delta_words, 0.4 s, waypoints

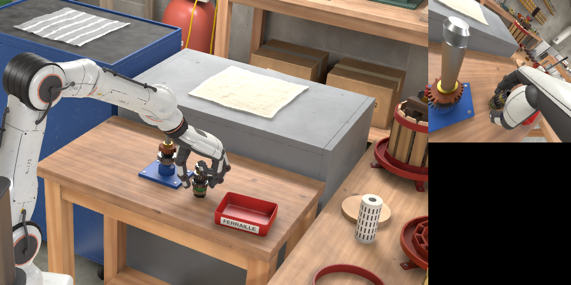R 33 1040 1688, 0 100 0, 95 -1 33, 48, tips 22 32 176, 34 101 178, 9 101 178, -14 58 93, -30 55 84. Camera 1088, 3 48 88, 100 -7 0

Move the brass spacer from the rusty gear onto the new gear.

R up 66 away 1 open 1t500500500i499500500m500500500r500500501l500500500
